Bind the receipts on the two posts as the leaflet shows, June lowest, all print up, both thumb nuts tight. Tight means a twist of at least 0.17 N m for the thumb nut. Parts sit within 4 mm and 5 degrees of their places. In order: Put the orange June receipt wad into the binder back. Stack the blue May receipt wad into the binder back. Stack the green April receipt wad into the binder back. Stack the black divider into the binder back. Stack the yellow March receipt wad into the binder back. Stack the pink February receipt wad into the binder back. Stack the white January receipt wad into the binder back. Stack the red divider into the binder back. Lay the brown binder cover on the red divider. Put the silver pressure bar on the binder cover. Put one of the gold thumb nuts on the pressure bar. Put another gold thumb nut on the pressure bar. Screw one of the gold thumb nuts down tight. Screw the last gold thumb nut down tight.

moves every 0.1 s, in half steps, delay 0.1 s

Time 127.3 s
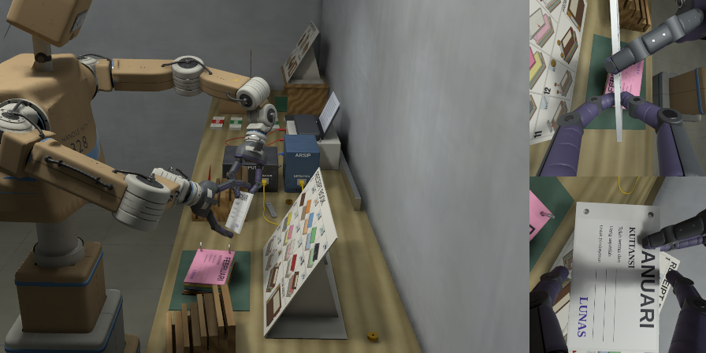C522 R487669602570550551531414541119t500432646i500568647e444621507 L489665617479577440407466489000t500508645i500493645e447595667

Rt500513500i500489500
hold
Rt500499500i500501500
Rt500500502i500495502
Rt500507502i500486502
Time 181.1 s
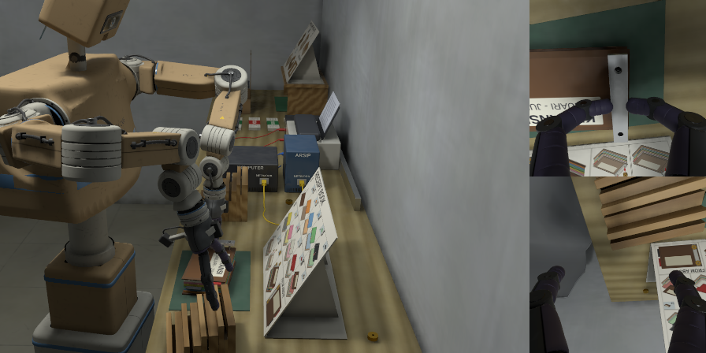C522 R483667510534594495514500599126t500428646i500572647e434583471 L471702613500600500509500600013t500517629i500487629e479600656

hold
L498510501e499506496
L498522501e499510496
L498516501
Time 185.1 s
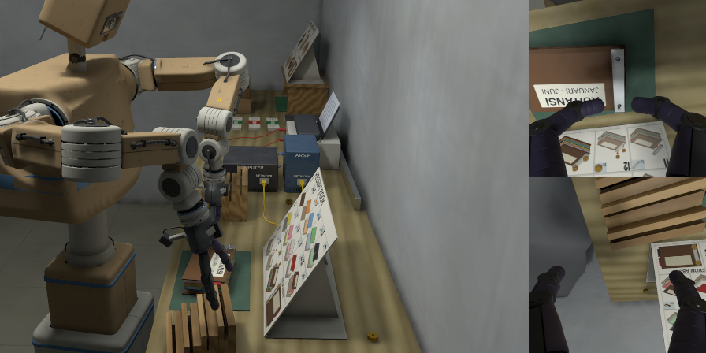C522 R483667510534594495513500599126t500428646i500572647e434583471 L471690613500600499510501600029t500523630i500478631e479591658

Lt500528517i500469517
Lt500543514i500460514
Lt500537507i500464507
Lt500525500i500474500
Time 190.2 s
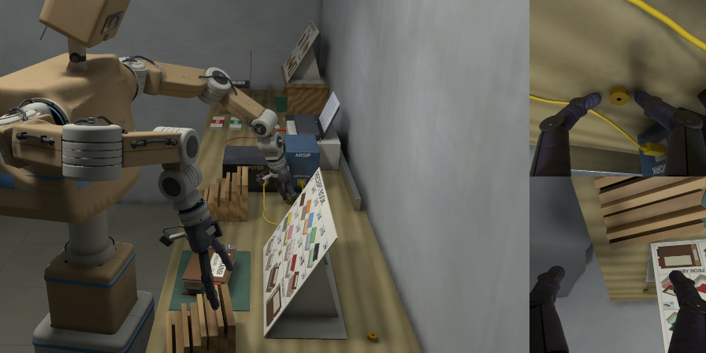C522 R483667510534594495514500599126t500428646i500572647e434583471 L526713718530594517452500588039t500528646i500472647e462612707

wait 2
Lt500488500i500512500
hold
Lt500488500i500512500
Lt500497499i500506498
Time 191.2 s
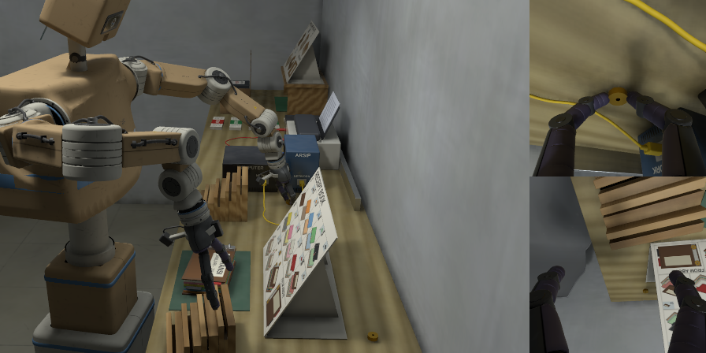C522 R483667510534594495513500599126t500428646i500572647e434583471 L526713718530594517452500588018t500518646i500483646e462612707

Lt500489496
hold
hold
L499492498
L498484497
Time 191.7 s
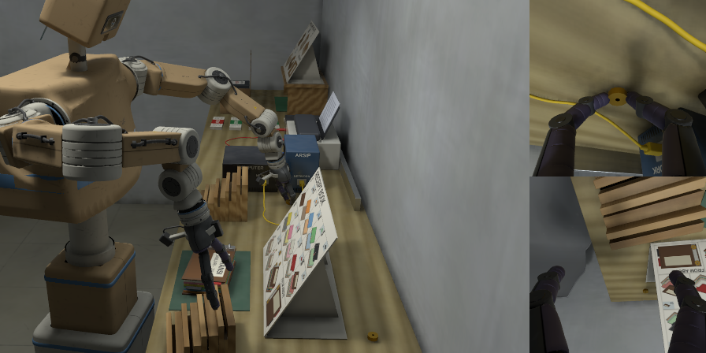C522 R483667510534594495513500599126t500428646i500572647e434583471 L526713718530594517452500588018t500517645i500483646e462612707

L495466496
L490450490498504501500
L479444459497514502500
L465446427494522502500
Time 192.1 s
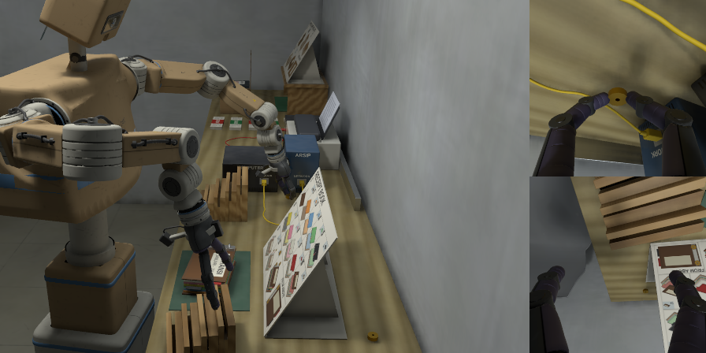C522 R483667510534594495513500599126t500428646i500572647e434583471 L526706716531594515454500589018t500517645i500483646e460608710

L458450413492528503500e482466524
L455454405491530504500e487468516
L455460405493528504500
L454462400493528504500
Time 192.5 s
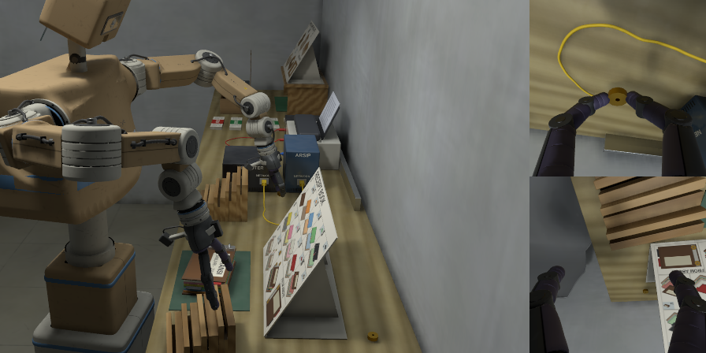C522 R483667510534594495514500599126t500428646i500572647e434583471 L516695695531595503475505597018t500517645i500483646e455599716

L457468401498528504500
L457470397499528503500
L457478394504526502500
L458482391506524501500e550486452
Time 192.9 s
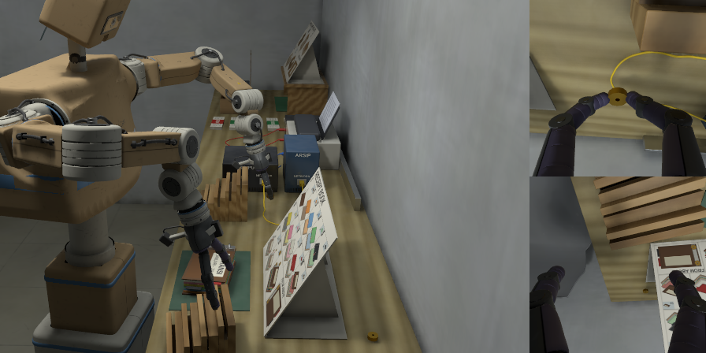C522 R483667510534594495514500599126t500428646i500572647e434583471 L508690677530595498492505600018t500517645i500483646e456597715

L460488394507524500500
L459488393509524499500
L458492395509524499500
L459492393506526498500
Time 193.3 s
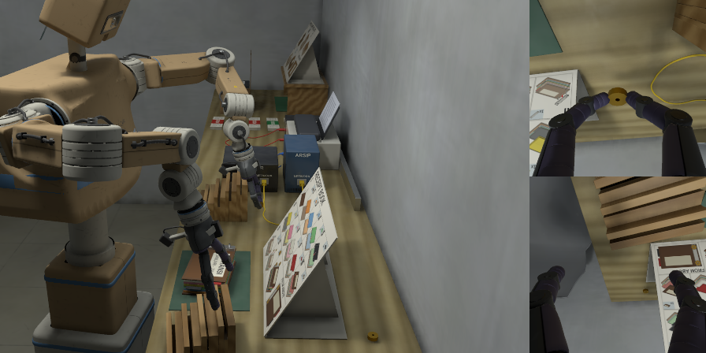C522 R483667510534594495514500599126t500428646i500572647e434583471 L499688651530595498512498599018t500517645i500483646e469595699

L459494397503528498500e544498412
L458496398499528498500e535498416
L455496398497532499500
L453498399494534499500
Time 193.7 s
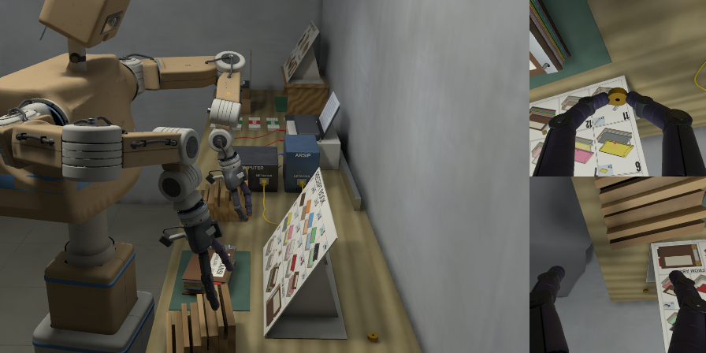C522 R483667510534594495514500599126t500428646i500572647e434583471 L491688632531595494529497596018t500517645i500483646e475595685

L456500407494532499500
L461506418494528499500
L476518446494520499500
L487528477
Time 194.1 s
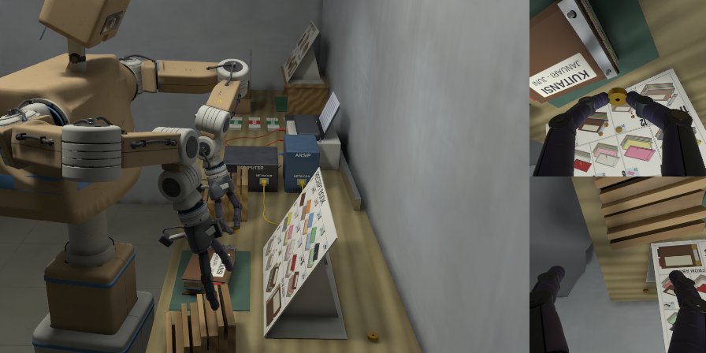C522 R483667510534594495514500599126t500428646i500572647e434583471 L483689613529594484549499587018t500517645i500483646e479597670

L495520496
hold
hold
L498498501
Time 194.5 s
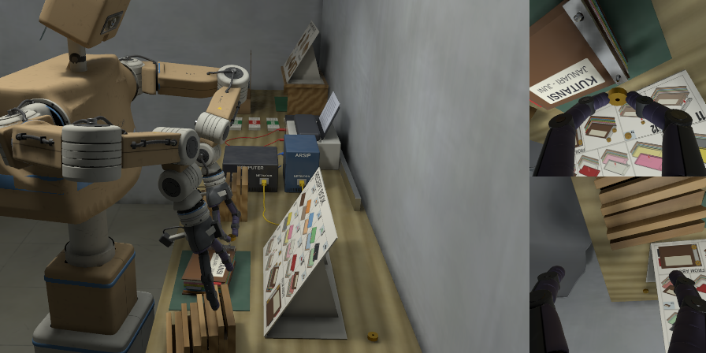C522 R483667510534594495513500599126t500428646i500572647e434583471 L482693612529594483551500586018t500517645i500483646e479602668

L497500502
L490504507
L485510510
L488512508
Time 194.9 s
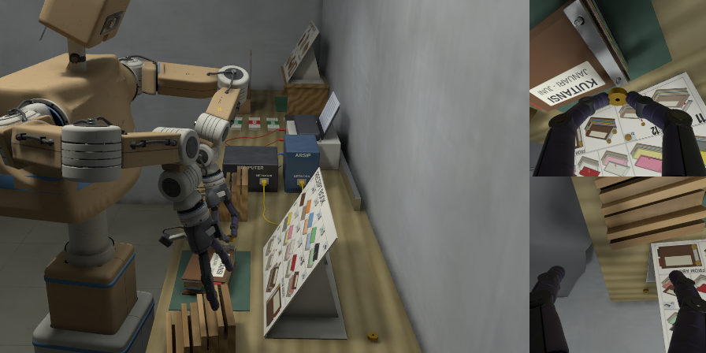C522 R483667510534594495514500599126t500428646i500572647e434583471 L481694612529594483551500586018t500517645i500483646e478603669

L496510505
L498508501e500504500
L498508501e499504498
Le499502498
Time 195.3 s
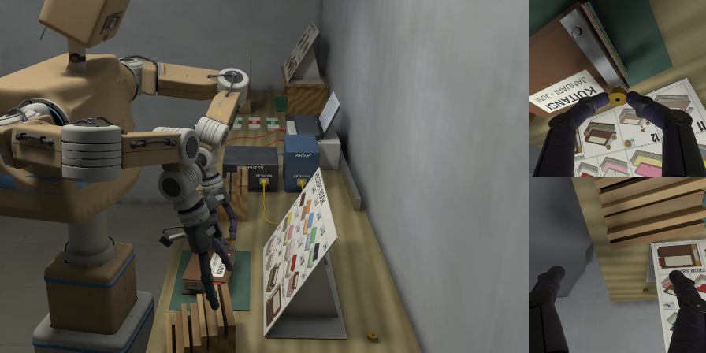C522 R483667510534594495514500599126t500428646i500572647e434583471 L481696613529594483551500586018t500517645i500483646e478604669

L497500502
hold
hold
hold
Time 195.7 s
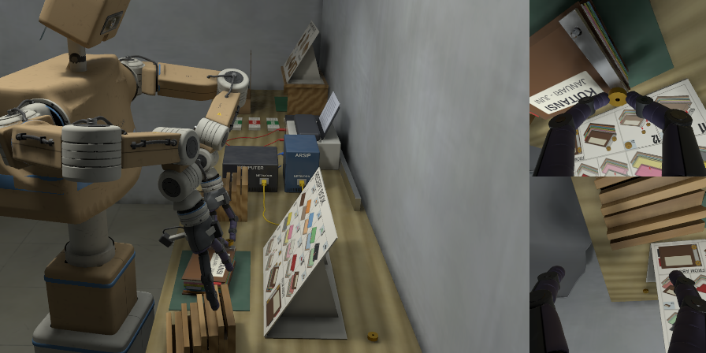C522 R483667510534594495513500599126t500428646i500572647e434583471 L480697613529594483551500586018t500517645i500483646e478604668

hold
L498498504
hold
hold
hold
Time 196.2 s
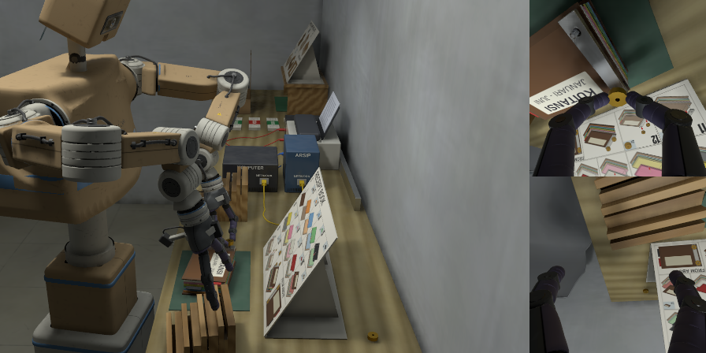C522 R483667510534594495513500599126t500428646i500572647e434583471 L480697613529594482551500586018t500517645i500483646e478604669

L497500502
L497502502
L498502501
hold
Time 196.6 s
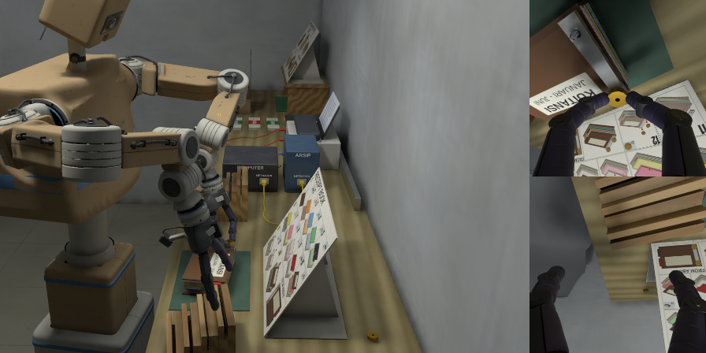C522 R483667510534594495514500599126t500428646i500572647e434583471 L480698613529594482551500586018t500517645i500483646e478605669

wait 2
Lt500495498i500508497
Lt500499500i500501500
Lt500502500i500498500
Lt500504500i500496500
Lt500510500i500490500
Lt500510500i500490500
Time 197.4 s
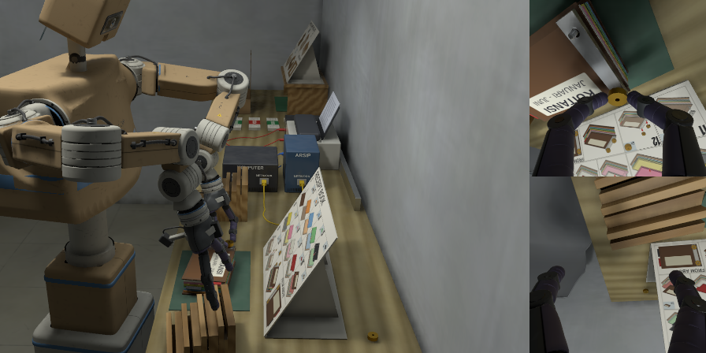C522 R483667510534594495513500599126t500428646i500572647e434583471 L480698613529594483551500586022t500520646i500481647e478605669

Lt500507500i500493500
Lt500502500
L498496501
L498494501
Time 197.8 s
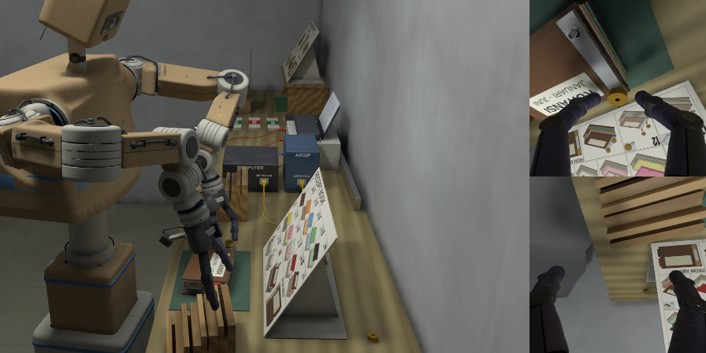C522 R483667510534594495514500599126t500428646i500572647e434583471 L480698613529594483551500586040t500529646i500472647e478605669

L497480502
L497460502
L498436501500502500500
L498412501
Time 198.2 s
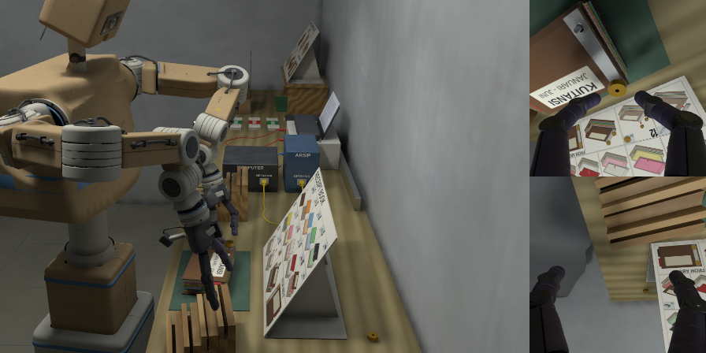C522 R483667510534594495513500599126t500428646i500572647e434583471 L480692613529594482551500586040t500528646i500472647e478602669

L498408501
L498426501e496436501
L498454501
L498476501502500499500
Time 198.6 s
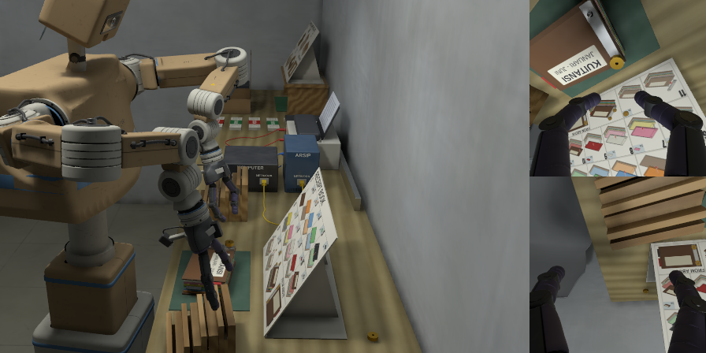C522 R483667510534594495514500599126t500428646i500572647e434583471 L481676613529594482552500586040t500528646i500472647e478589670

hold
hold
hold
B500500502
B499498509
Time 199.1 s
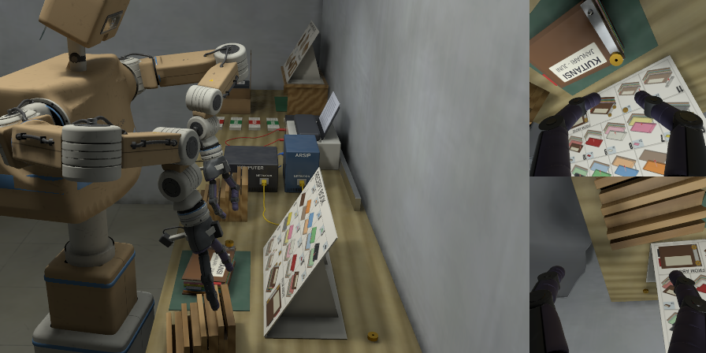C522 R483667510534594495513500599126t500428646i500572647e434583471 L481675613530594483552500586040t500528646i500472647e478586669

B498496520
B497494531
B496492542
B495490551
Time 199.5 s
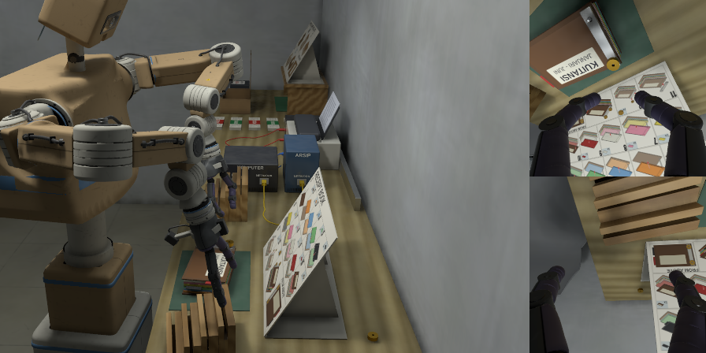C522 R487667514534594497508500600126t500428646i500572647e439583472 L478675617530594484547500588040t500528646i500472647e473586672

B495489560
B494487567
B493486572
B493485576
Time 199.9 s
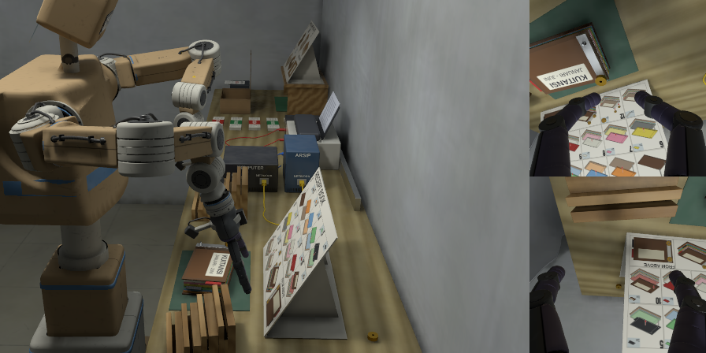C522 R496667527534594503491500600126t500428646i500572647e456583478 L470675627533594490531500595040t500528646i500472647e455586681

B493485579
B493484583
B493484580
B493484581
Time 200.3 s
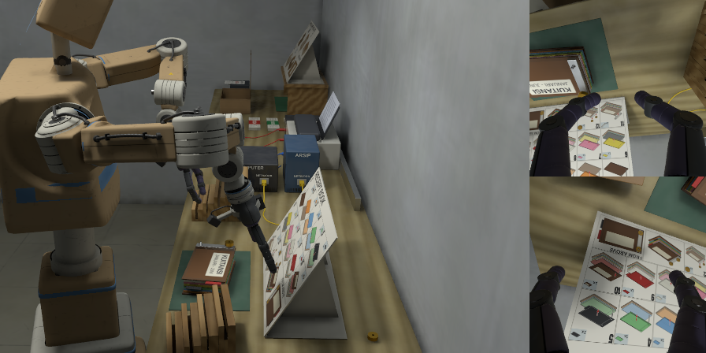C522 R505667547533594511469500595126t500428646i500572647e477583490 L457675638534594497509500600040t500528646i500472647e430586688

B493485579
B493486573
B494487567
B495489559
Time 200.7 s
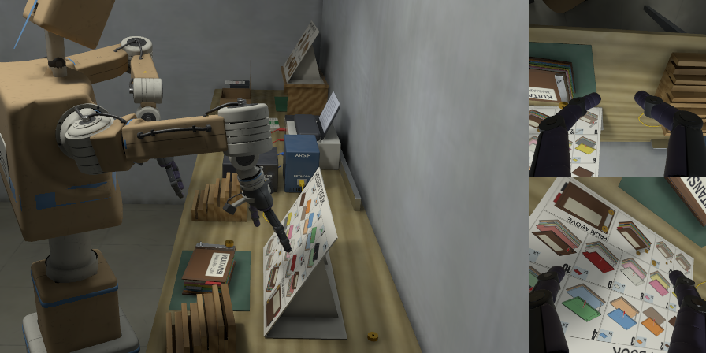C522 R509667568529594518448500585126t500428646i500572647e495583507 L441675647534594505486500599040t500528646i500472647e404586688

B495490551
L497498499 B496492540
B497494530
B498497520
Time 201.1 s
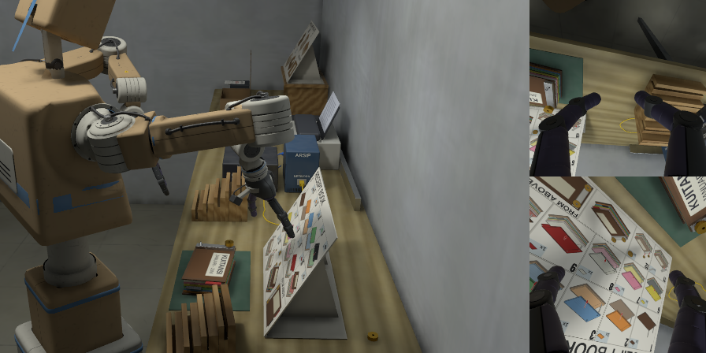C522 R509667583526594522436500576126t500428646i500572647e504583520 L430675650533594510471500596040t500528646i500472647e387586685

B499499509
hold
hold
hold
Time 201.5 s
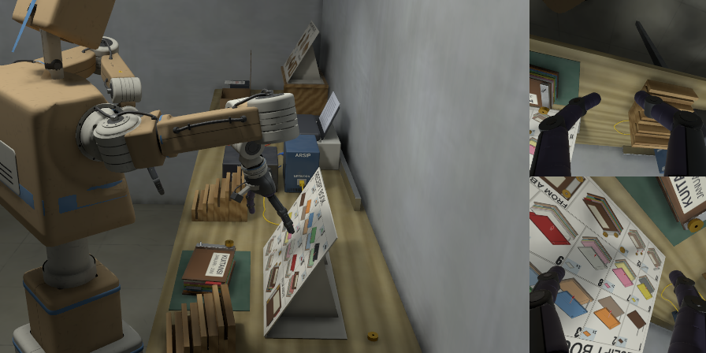C522 R508667586525594523433500574126t500428646i500572647e506583523 L427675651532594511468500595040t500528646i500472647e383586684

R509478489502500499500t500511500i500491500
R523456477503498498500t500512500i500489500
R537432465504498495500t500511499i500490499e493468440
R547420459504496495500t500507499i500491499e486458432
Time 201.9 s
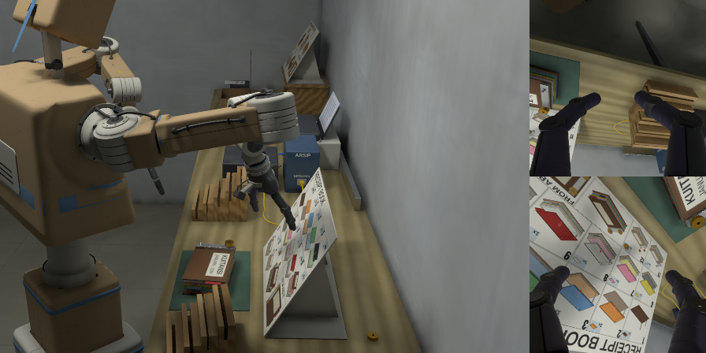C522 R511663584526593524432500574112t500436647i500564648e506582518 L427675651532594511468500595040t500528646i500472647e383586684

R552412455504496495500t500505500i500490499e481460429
R555414453504498495500t500505500i500489500e477466431
R561422447504498495500t500505500i500488500e478482435
R569432441504496495500t500507500i500488500e480498434
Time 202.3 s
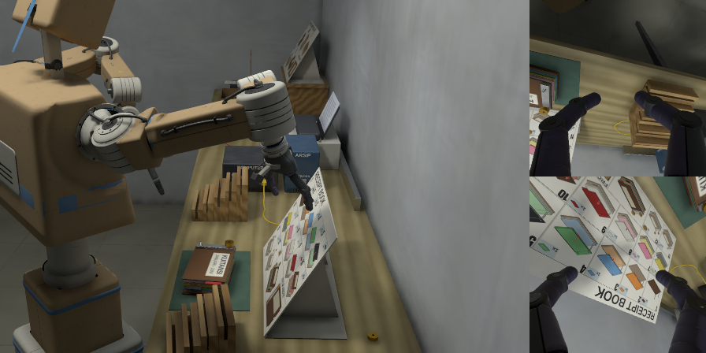C522 R522646575529591528431500572092t500444646i500553646e502574503 L427675650532594511468500595040t500528646i500472647e383586684

R573454433504496495500t500508500i500488500e483516436
R577476428504498495500t500508500i500488500e487528446
R581496423504498495500t500508500i500488500e487530453
R578512426503498493500t500507500i500489500
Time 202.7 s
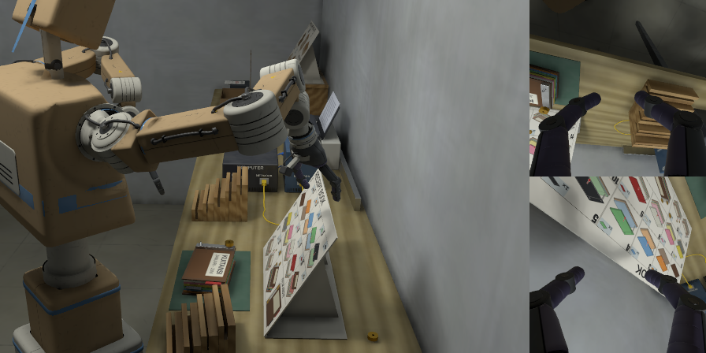C522 R538636561530590533429499570070t500453646i500539647e498576489 L427675650532594511468500595040t500528646i500472647e383586684

R579520425503498493500t500507500i500495500
R579524427503500493500t500511500i500495500
R576526427503500493500t500512500
R576530427503498493500t500501500i500495499
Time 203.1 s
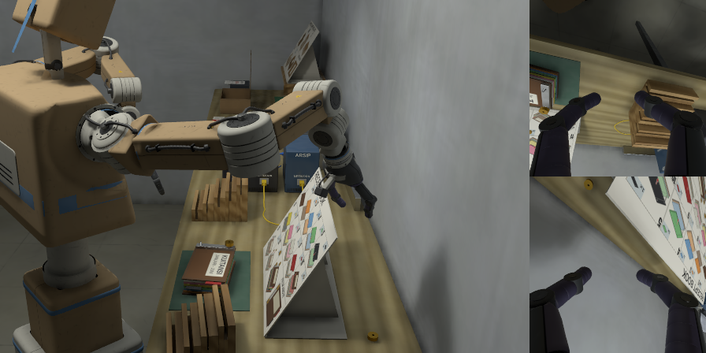C522 R555640545532588536427499569052t500462646i500530647e496583482 L427675650532594511468500595040t500528646i500472647e383586685

R571544430t500502499i500492498
R561560437501500494500t500502500i500498500
R540580451501500494500t500507499i500495499
R518596469502500496500t500503500i500504501
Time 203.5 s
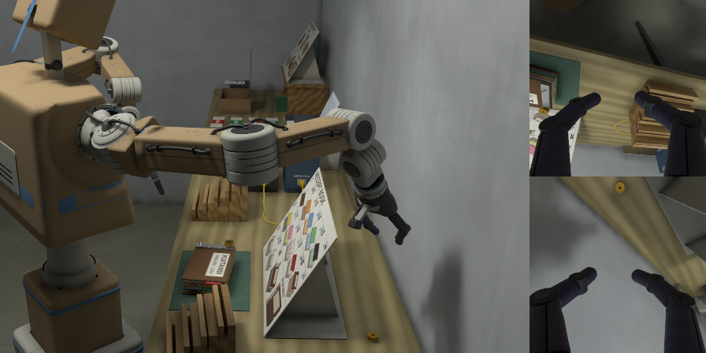C522 R570650530534586538426499568040t500468646i500524645e496587482 L427675650532594511468500595040t500528646i500472647e383586685

R495606486t500502501
R482608498501500497500t500500501
R473608504
R472612505
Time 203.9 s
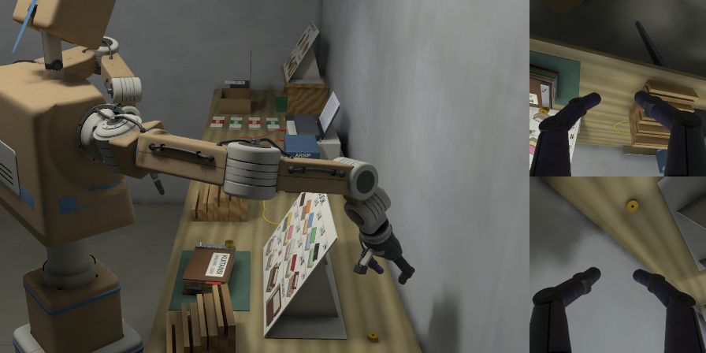C522 R572675526535585539426500567039t500471646i500527646e497596481 L427675650532594511468500595040t500528646i500472647e383586685

R471612507
R472604509502500499500
R473588506
R479562505
